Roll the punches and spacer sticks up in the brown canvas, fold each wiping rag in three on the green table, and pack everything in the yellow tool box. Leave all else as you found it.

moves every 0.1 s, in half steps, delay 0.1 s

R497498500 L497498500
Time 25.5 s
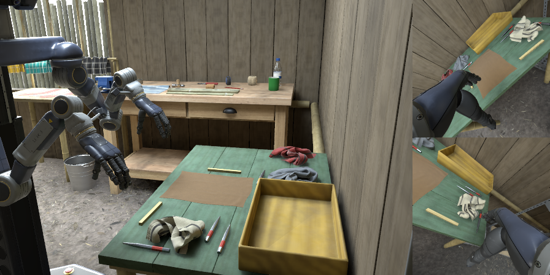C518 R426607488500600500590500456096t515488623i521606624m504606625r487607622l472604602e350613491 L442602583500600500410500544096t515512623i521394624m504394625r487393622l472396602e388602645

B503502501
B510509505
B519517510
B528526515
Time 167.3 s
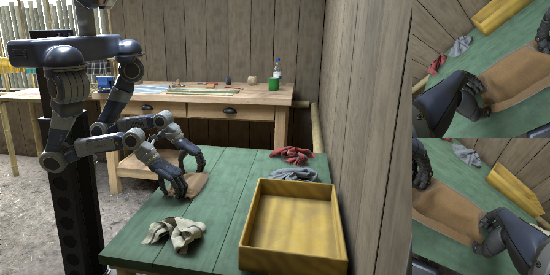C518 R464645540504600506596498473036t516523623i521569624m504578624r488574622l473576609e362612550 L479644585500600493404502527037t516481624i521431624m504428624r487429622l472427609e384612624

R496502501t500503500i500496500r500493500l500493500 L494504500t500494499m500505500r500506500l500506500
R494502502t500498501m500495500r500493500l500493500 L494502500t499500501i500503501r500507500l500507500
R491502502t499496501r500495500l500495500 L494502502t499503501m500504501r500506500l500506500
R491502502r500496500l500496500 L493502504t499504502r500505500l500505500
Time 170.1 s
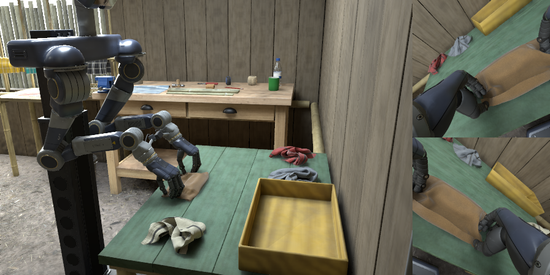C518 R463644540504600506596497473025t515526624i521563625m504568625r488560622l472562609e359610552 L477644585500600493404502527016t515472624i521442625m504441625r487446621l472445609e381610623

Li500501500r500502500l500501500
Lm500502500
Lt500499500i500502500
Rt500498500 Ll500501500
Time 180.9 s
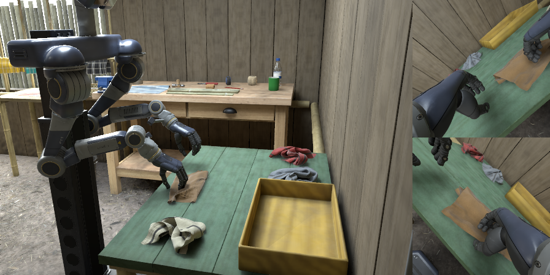C518 R464644554503600505600496504028t515525624i521568625m504568626r487569622l472570609e362613544 L477631604521597485414526544030t515476624i521431626m504431625r487430622l472428609e370603628

R504504499501500507500t500505500i500496500m500495500r500494500l500495500
R504504499t500504500i500496500m500495500r500494500l500495500
R504502499501500504500t500504500i500496500m500496500r500494500l500495500
Rt500504500i500496500m500496500r500494500l500495500
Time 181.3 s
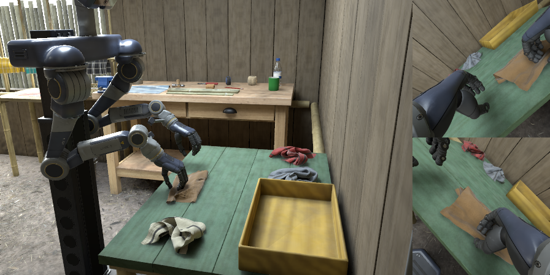C518 R465644554500600506600499504016t515530624i521562625m504560625r487561622l472563609e365615542 L477631604521597485414526544030t515476624i521431626m504431625r487430622l472428609e370603628

R503502500t500504500i500496500m500496500r500494500l500495500
Rt500504500i500496500m500496501r500494500l500495500
R503502500t500504500i500496500m500497501r500494500l500495500
Rt500504500i500495500m500496501r500494499l501495500
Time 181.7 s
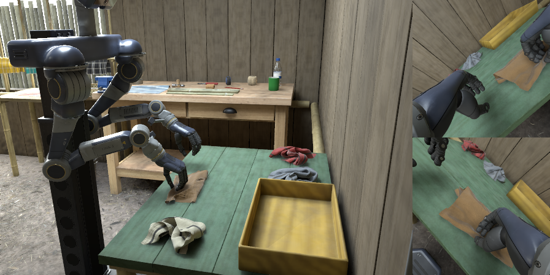C518 R466644554499600506600500504005t515535624i521557625m504554625r487552622l472556609e367616541 L477631604521597485414526544030t515476624i521431626m504431625r487430622l472428609e370603628

R500502500t500505500i500495500m500496500r500495499l501495500
Rt500505500i500495500m500496500l500495500
Rt500505500i500495500m500496500l500496500
Rt500506500i500494499m500496500
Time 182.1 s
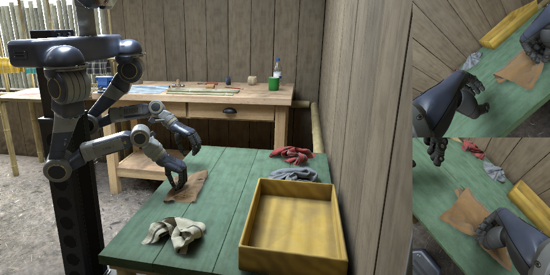C518 R466644554499600507600500504000t515539625i521553626m504551625r487548621l472551609e367616541 L477631604521597485414526544030t515476624i521431626m504431625r487430622l472428609e370603628

Rt500508499m500496500
Rt500508497m500499499
Rt501516494i499490496m500496498
Rt501523491i498486495m501494497
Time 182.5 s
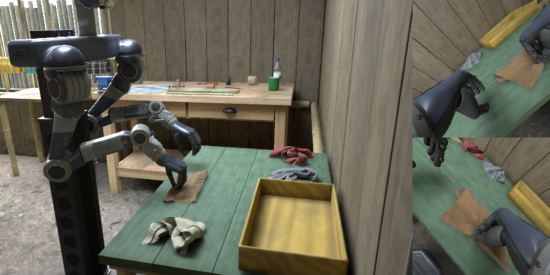C518 R466644554499600507600500504000t516539626i521552626m504549625r487547621l472549609e367616540 L477631604521597485414526544030t515476624i521431626m504431625r487430622l472428609e370603628

Rt502525490i498486494
hold
Rm500494497
R500502500i500485494
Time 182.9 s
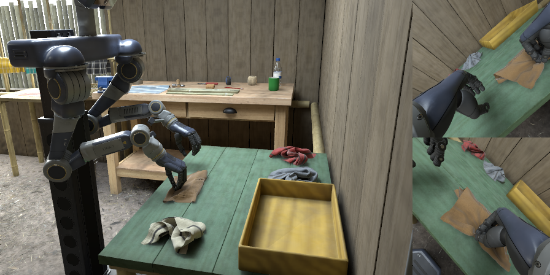C518 R466644554499600507600500504000t515540625i520552626m505549625r487547621l472549609e367616541 L477631604521597485414526544030t515476624i521431626m504431625r487430622l472428609e370603628

R501496502
R503490500499502498500
R506486500
R505482503497502500500
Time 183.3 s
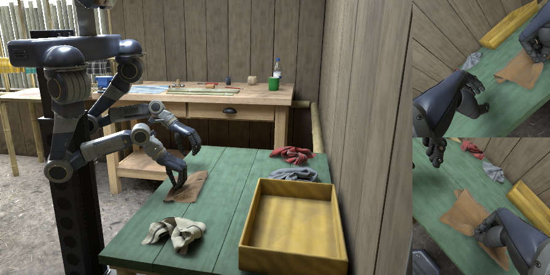C518 R467643554500600506600500503000t516541625i523551626m504549625r487547621l472549609e368617540 L477631604521597485414526544030t515476624i521431626m504431625r487430622l472428609e370603628

R505482503
R505482503
R505482503500502500500
R507482502499502498500
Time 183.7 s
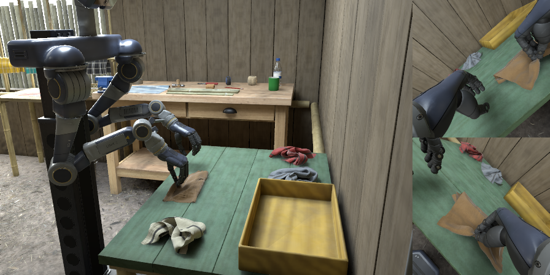C518 R468639555500600505600500502000t516541625i523551626m504549625r487547621l472549609e372618537 L477631604521597485414526544030t515476624i521431626m504431625r487430622l472428609e370603628

R507482502
R505482503498502501500
R507484502
R508484503
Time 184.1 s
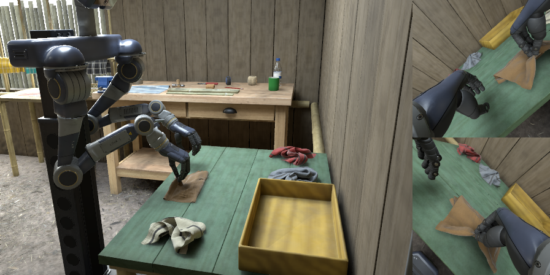C518 R470635556500600504600500501000t516541625i523551626m504549625r487547621l472549609e377620533 L477631604521597485414526544030t515476624i521431626m504431625r487430622l472428609e370603628

R511484504500502503500
R511484504501504504500
R511486504501504504500
R510488502498502504500
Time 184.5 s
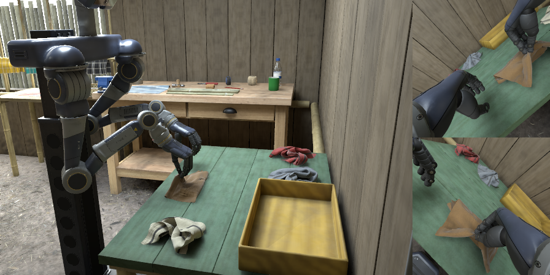C518 R473632556497600504600503498000t516541625i523551626m504549625r487547621l472549609e389621524 L477631604521597485414526544030t515476624i521431626m504431625r487430622l472428609e370603628

R508488501498502504500
R507488502
hold
hold
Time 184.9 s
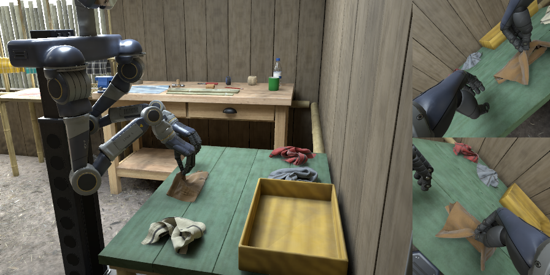C518 R475630556495600503600505497000t516541625i523551626m504549625r487547621l472549609e396620520 L477631604521597485414526544030t515476624i521431626m504431625r487430622l472428609e370603628

hold
hold
hold
hold
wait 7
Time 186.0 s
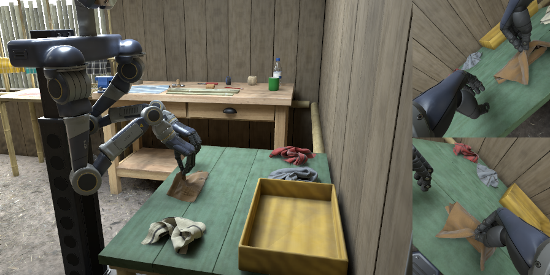C518 R475630557495600503600505497000t516541625i523551626m504549625r487547621l472549609e396620519 L477631604521597485414526544030t515476624i521431626m504431625r487430622l472428609e370603628

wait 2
R500498500
R503496500501500502500
R506492500501500504500
R510490499500500506500
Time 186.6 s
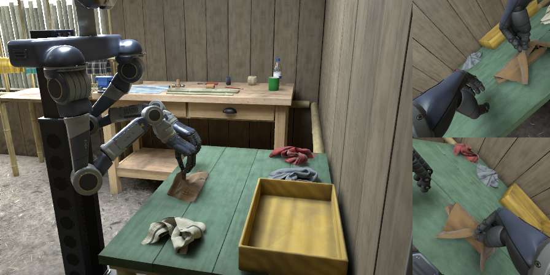C518 R475629557494600504600506497000t516541625i523551626m504549625r487547621l472549609e397620519 L477631604521597485414526544030t515476624i521431626m504431625r487430622l472428609e370603628

R513486499500500506500e550488472
R516484500501500507500
R517482498499500508500
R517482498499500508500
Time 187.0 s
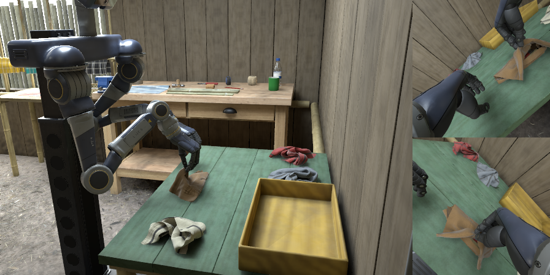C518 R478627556489599504599511498000t516541625i523551626m504549625r487547621l472549609e407618513 L477631604521597485414526544030t515476624i521431626m504431625r487430622l472428609e370603628

R517482498501500507500
R517484501501500507500
R518486500499500508500
R520486499499500508500
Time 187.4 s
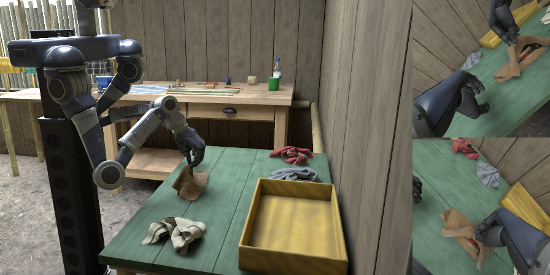C518 R483623556482598504598518497000t516541625i523551626m504549625r487547621l472549609e420613510 L477631604521597485414526544030t515476624i521431626m504431625r487430622l472428609e370603628

R521490497501500510500
R521492497501498510500
R522492494501498510500
R523490496501500510500
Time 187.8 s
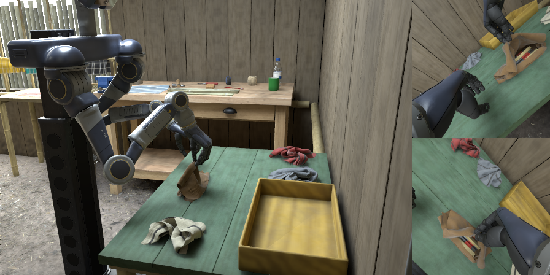C518 R487621555476597504597524498000t516541625i523552626m504549625r487547621l472549609e426610510 L477631604521597485414526544030t515476624i521431626m504431625r487430622l472428609e370603628

R521490497499500508500
R521492497499500508500
R519494497501500507500
R516494497501500507500
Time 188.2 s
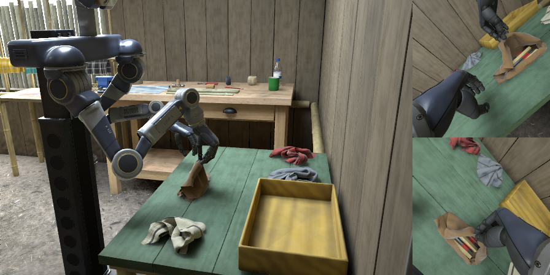C518 R492619555468595504595532499000t516541625i523552626m504549625r487547621l472549609e434604510 L477631604521597485414526544030t515476624i521431626m504431625r487430622l472428609e370603628

R509496498
R503496500
R500498500500500500500
hold
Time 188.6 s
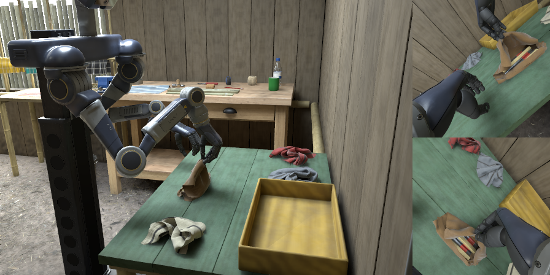C518 R494619554466594504594534499000t516541625i523552626m504549625r487547621l472549609e436603510 L477631604521597485414526544030t515476624i521431626m504431625r487430622l472428609e370603628

hold
hold
hold
hold
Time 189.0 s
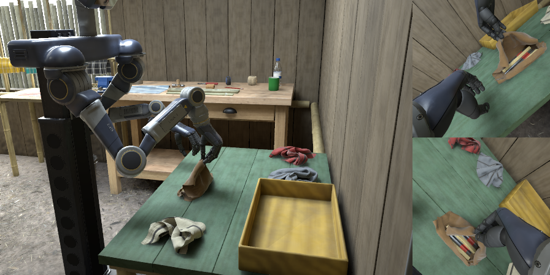C518 R494619554466594504594534498000t516541625i523552626m504549625r487547621l472549609e436603510 L477631604521597485414525544030t515476624i521431626m504431625r487430622l472428609e370602628

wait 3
R503498500
R513498497
R522500494500500503500
R530500492
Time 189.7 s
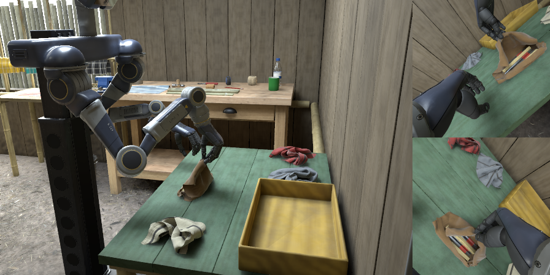C518 R496619554466594504594534499000t516541625i523552626m504549625r487547621l472549609e438602510 L477631604521597485414526544030t515476624i521431626m504431625r487430622l472428609e370603628

R536498493500500503500
R536500493500500503500
R533504492e520480496
R532510491501500502500
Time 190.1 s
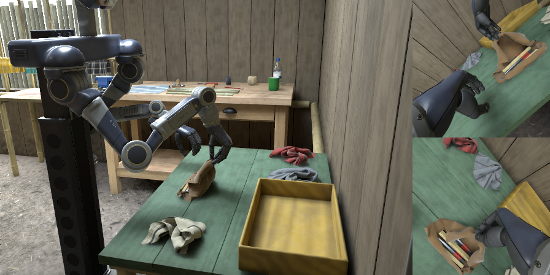C518 R503619552463593504593537499000t516541625i523552626m504549625r487547621l472549609e441599511 L477631604521597485414526544030t515476624i521431626m504431625r487430622l472428609e370603628

R532516491
R530520492
R527520492
R527520492
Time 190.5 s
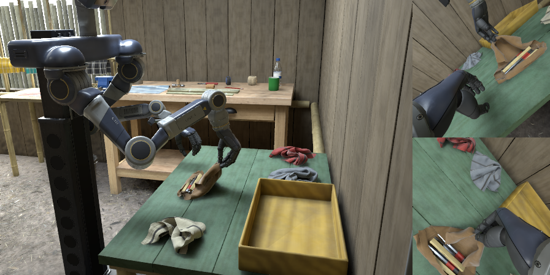C518 R510622551462592505593538499000t516541625i523552626m504549625r487547621l472549609e444596510 L477631604521597485414526544030t515476624i521431626m504431625r487430622l472428609e369603628

R527522492
R524526495
R522528494
R519530494
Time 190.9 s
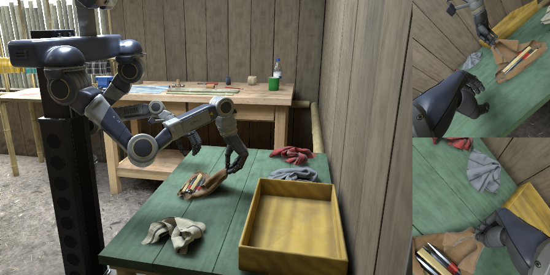C518 R516628549462592505593538499000t516541625i523552626m504549625r487547621l472549609e446594511 L477631604521597485414526544030t515476624i521431626m504431625r487430622l472428609e369603628

R519530494
R514526495
R512522495
R507514499
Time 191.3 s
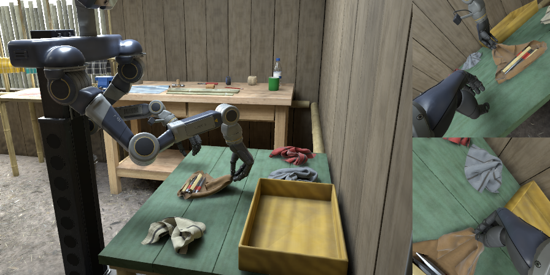C518 R520634548462592505593538499000t516541625i523552626m504549625r487547621l472549609e446594512 L477631604521597485414526544030t515476624i521431626m504431625r487430622l472428609e369603628

R503506500
hold
hold
hold
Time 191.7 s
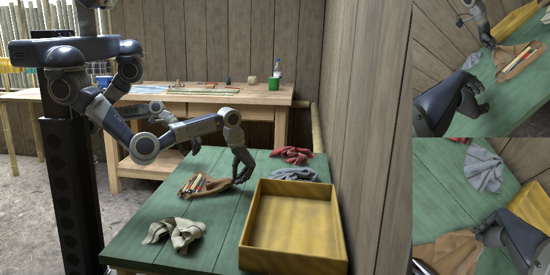C518 R522636548463593504593538499000t516541625i523552626m504549625r487547621l472549609e447594513 L477631604521597485414526544030t515476624i521431626m504431625r487430622l472428609e369603628

hold
hold
R499500498499500498500
R499502498499500496500
R500508500499500490500
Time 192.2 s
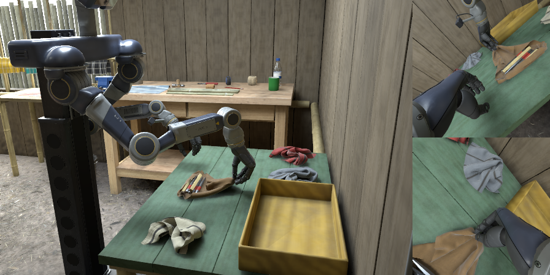C518 R522637547463593504593537499000t516541625i523552626m504549625r487547621l472549609e446594513 L477631604521597485414525544030t515476624i521431626m504431625r487430622l472428609e369603628

R502516499501500483500
R503522500500500479500
R503520500499502480500
R500512500499502487500
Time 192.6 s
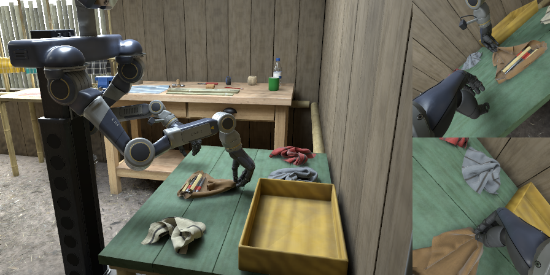C518 R523640547473596504596527499000t516541625i523552626m504549625r487547621l472549609e442599512 L477631604521597485414526544030t515476624i521431626m504431625r487430622l472428609e369603628

R500506500500500494500
hold
hold
R499498498
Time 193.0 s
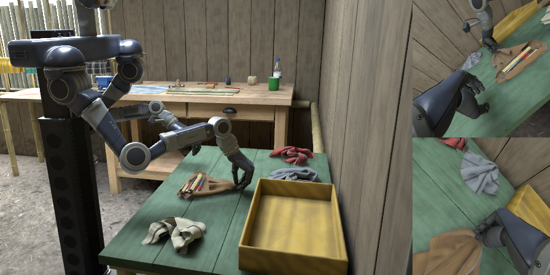C518 R524642547479598504598521498000t516541625i523552626m504549625r487547621l472549609e439601511 L477631604521597485414526544030t515476624i521431626m504431625r487430622l472428609e370603628

hold
hold
hold
hold
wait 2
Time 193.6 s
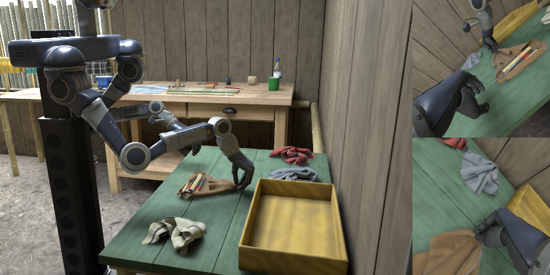C518 R524642547479598504598521498000t516541625i523552626m504549625r487547621l472549609e439601511 L477631604521597485414526544030t515476624i521431626m504431625r487430622l472428609e370603628

Lt500499500i500502500r500502500l500501500
Rt501519492i497489495m501496497r500502501l500502500 Lt500498500r500503500l500503500
Rt500506496i498499498m500505499r500509501l499509501 Lt501492499i500504499m500502500
Rt500492499i499511500m500511500r500514501l499516501 Lt500498500i500502500m500501500
Rt500487500i499514500m500511500r500517501l500517500 Lt501493499i500505499m500502500
Rt500484501i499513500m500513501r500510500l501510499 Lt499502500i500500501m500502500
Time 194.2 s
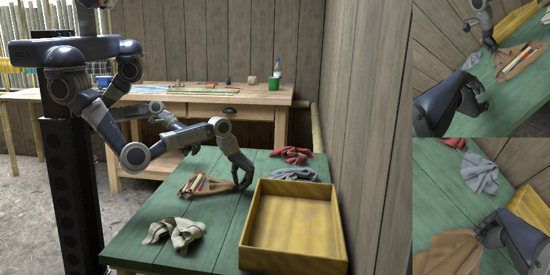C518 R524642547479598504598521498000t515541623i522554625m504554625r487555622l472557610e439601511 L477631604521597485414526544023t516471624i521434625m504432625r487433622l472431609e369603628

Rt500492500i499506499m500508500r500505499 Lt500496500i500502500m500501500
Rt500498500m500504500 Lt499503500i500498500m500501500
Ri500499500 Lt500502501
R497498500
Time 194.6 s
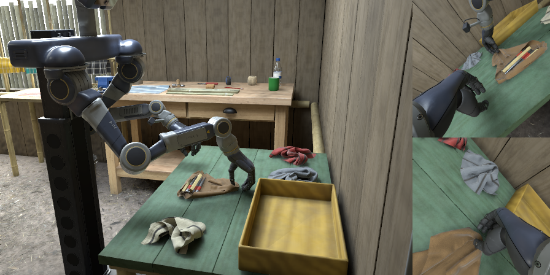C518 R524642547479598504598521498023t515528624i521566625m504566625r487565621l472567609e439601511 L477631604521597485414526544021t515470624i521435625m504433625r487433622l472431609e369603628

R497496500
R497496500
R498494501 L499498498
R497492500
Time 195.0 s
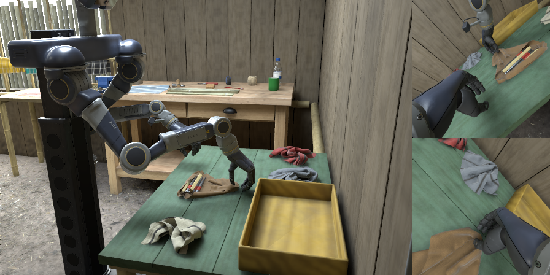C518 R523642547479598504598521498022t515528624i521565625m504565625r487566621l472567609e439601511 L477631604521597485414525544023t515472625i521434625m504434625r487433622l472431609e369603628

R496488501500500497500 L500498500
R490478498500500494500 L500498500
R483466493501498492500 L500500497
R478452490499496490500 L502500493501504502500
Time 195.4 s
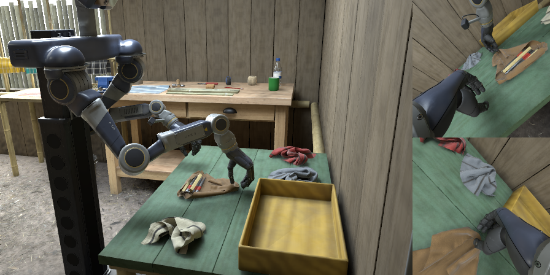C518 R522638547482598504598518498022t515528624i521565625m504565625r487566621l472567609e438601511 L478631604521597485414525544023t515472625i521434625m504434625r487433622l472431609e370603628

R471444488499496487500e476510479 L508500488503508503500
R457452487501494486500e463518476 L514500483504512505500
R440468483501492489500 L516502478505514506500
R425482478501492489500 L517502477505516506500
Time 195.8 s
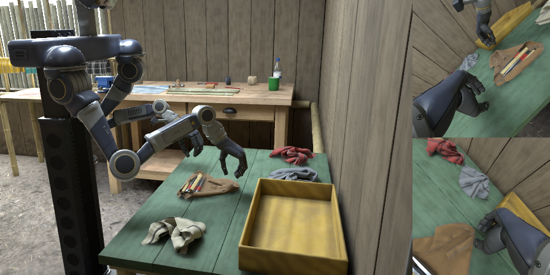C518 R515628544492600504600508502022t515528624i521565625m504565625r487566621l472567609e432605506 L480631601517597486416522550023t515472625i521434625m504434625r487433622l472431609e375607629

R414492477502490490500 L519502476505516506500
R408498477502490493500 L519502473507516508500
R408502477502490493500 L519502473507518508500
R412506478502490493500 L519504476505518506500
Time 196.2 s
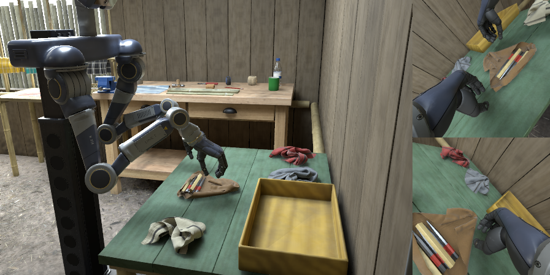C518 R497626539499600505600501509022t515528624i521565625m504565625r487566621l472567609e413614507 L484632595511599489422515561023t515472625i521434625m504434625r487433622l472431609e388615631

R417510484500490494500 L519502476504516507500
R431516491499492496500 L517502474505516509500
R445524498 L520502474507516508500
R455528500497498500500 L519504476505516506500
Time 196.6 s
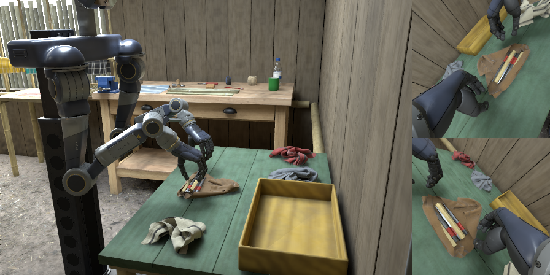C518 R481629536503600505599496515022t515528624i521565625m504565625r487566621l472567609e392621521 L488633590503600492430508571023t515472625i521434625m504434625r487433622l472431609e403619631

R462526502 L514502480504514505500
R471518504498498501500 L508500488503508503500
R484510500 L503500495501504502500
L500500497
